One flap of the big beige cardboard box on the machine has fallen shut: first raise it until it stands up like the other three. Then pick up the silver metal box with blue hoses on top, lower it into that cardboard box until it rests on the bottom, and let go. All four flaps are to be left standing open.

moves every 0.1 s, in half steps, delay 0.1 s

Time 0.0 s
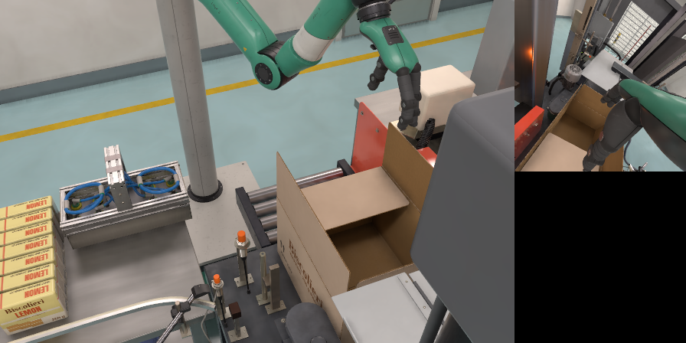C543 R562643458500600500533500406119t521486652i530630654m506630655

hold
R497510498502500501500t500506501i500494501m500494500
R494526494506500501500t500511501i500489501m500488500
R488550488511500504500t500511501i500488501m500488500
R481574484517500506500t500512500i500489500m500488500
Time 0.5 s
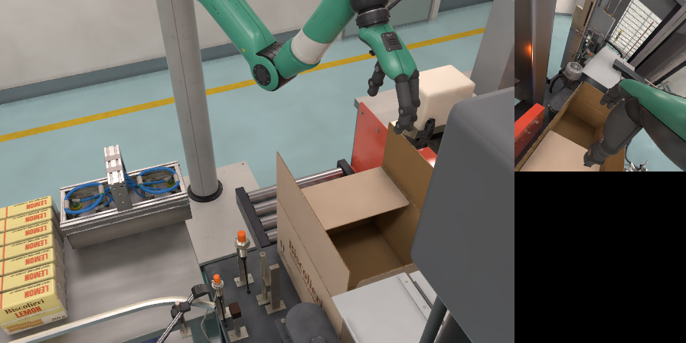C543 R561647457499600503533503406106t522495653i530621655m506622654

R480590483519500507500t500512500i500489500m500488500
R479598480521500508500t500507500i500495500m500495500
R481602481521500508500t500510500i500495500m500496500
R480602483520500505500t500502500i500499500m500498500
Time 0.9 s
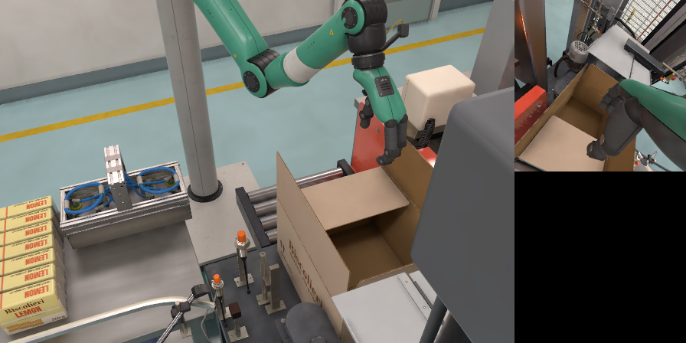C543 R557668454493598519533520408083t522506653i530610655m506611654

R482604487517498506500t500502500i500497500m500496500
R485606486516498505500t500510500i500493500m500495500
R488600488514500504500t501523498i500486499m500492499
R489592491514502504500t500502500i500499500m500499500
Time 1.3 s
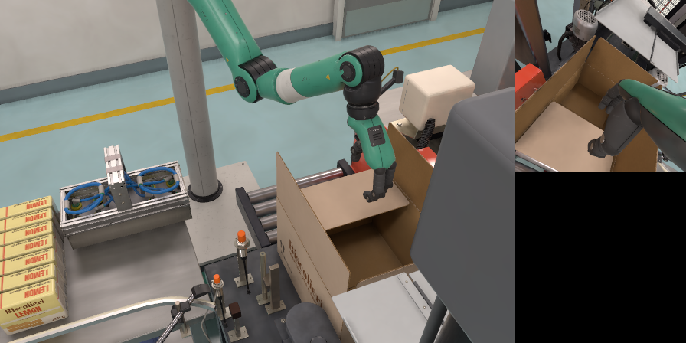C543 R553691451488594533532535412070t522514653i530604655m506606654

R492572493510500503500t500491500i500505500
R494548494505500503500
R497524498
R498508499m500501500
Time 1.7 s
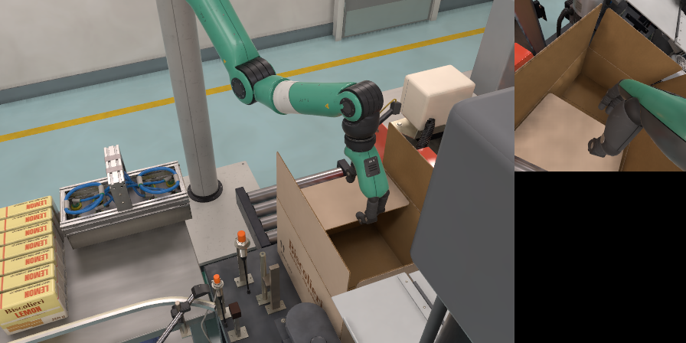C543 R551705450485590540531543415074t522511653i530606655m506606654

hold
hold
R500502500501500498500
R503516499504500500500
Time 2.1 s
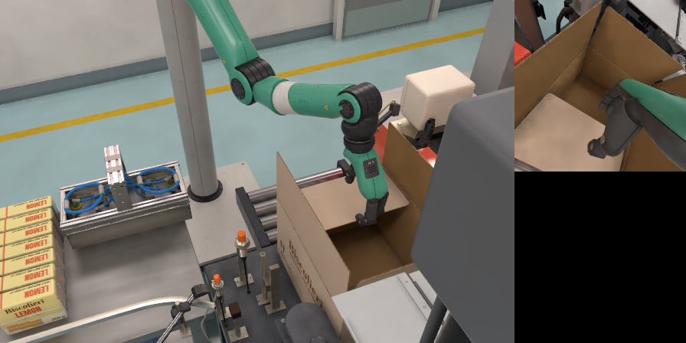C543 R551706450485591540531542415076t522510653i530606655m506606654

R504536500508500502500
R508558502511500504500
R508572502513502506500
R504564509511502504500
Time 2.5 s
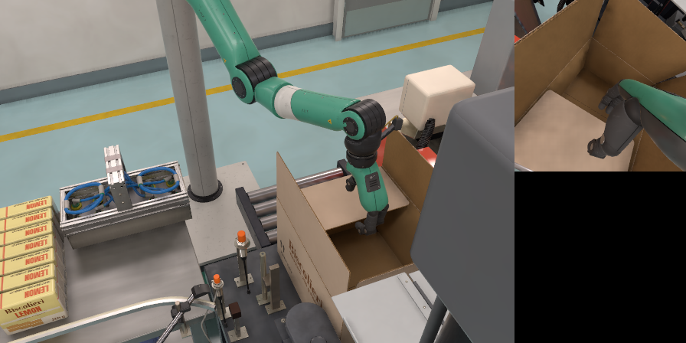C543 R552716451483587547529550418076t522510653i530606655m506606654

R499546521508502502500
R492524537
R486506547
R485484540
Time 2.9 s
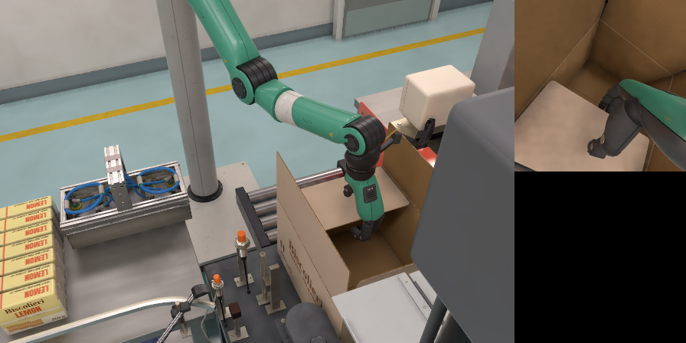C543 R551724456482584551527554421076t522510653i530606655m506606654

R489466526
R492448516498500499500i500499500
R495436516494500499500
R494432522489500496500i500498500
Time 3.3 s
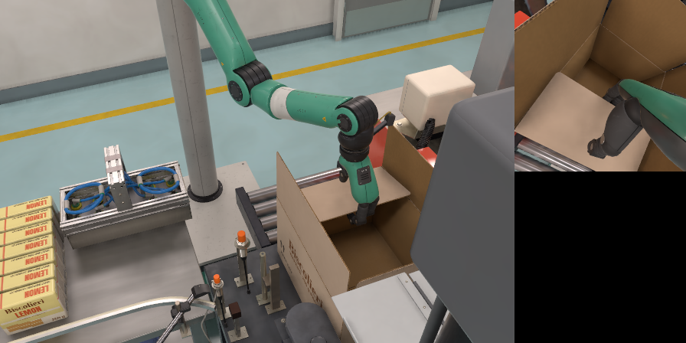C543 R549715462483586549528552419076t522510653i530607655m506606654

R489432531483500494500
R485436540478498494500
R483442551475498492500i500499500
R479448562475500492500
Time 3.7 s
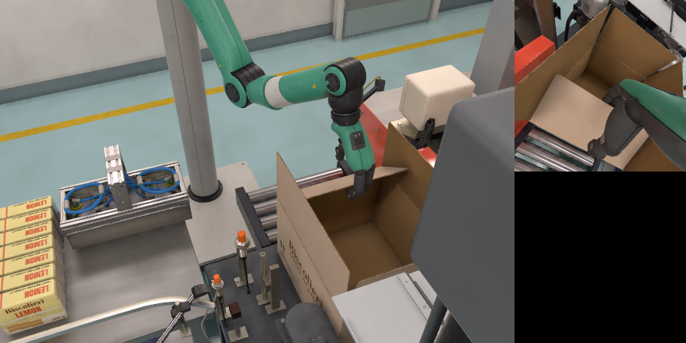C543 R547701470488593534531536412076t522510653i530606655m506606654

R476456567475500492500
R475468569476500493500
R475478569478500494500i500501500
R478488564480500495500
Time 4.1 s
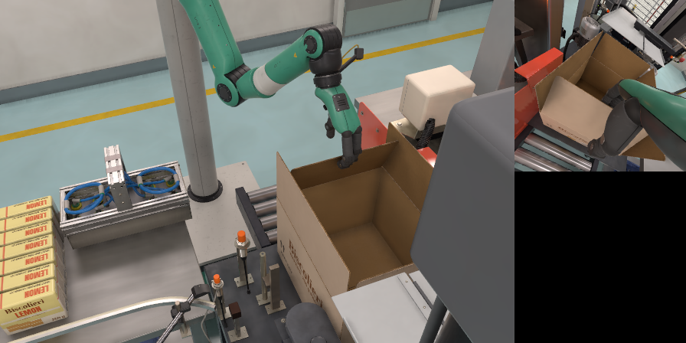C543 R542692484495599514532515407076t522510653i530606655m506606654

R479494558483500494500
R484498546486500496500
R488500535490500497500i500499500
R494502517
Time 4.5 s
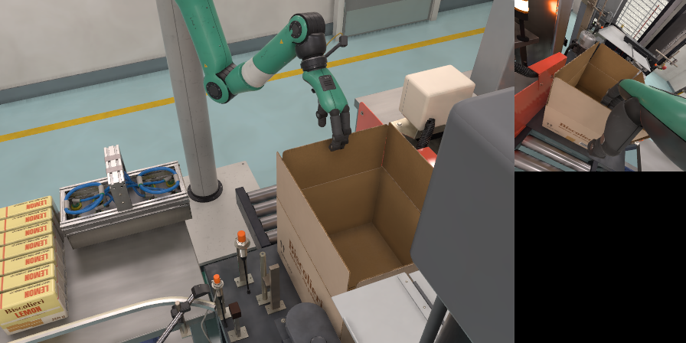C543 R538691495500600501533501405076t522510653i530607655m506607654

hold
hold
hold
R498484496497500501500
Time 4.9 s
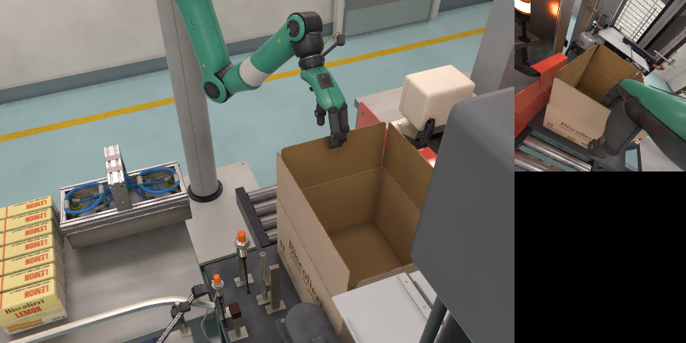C543 R537691496501600500533500405076t522510653i530606655m506607654

R492464490496500500500
R483444482495500497500
R473432475493502496500
R462436470495508497500
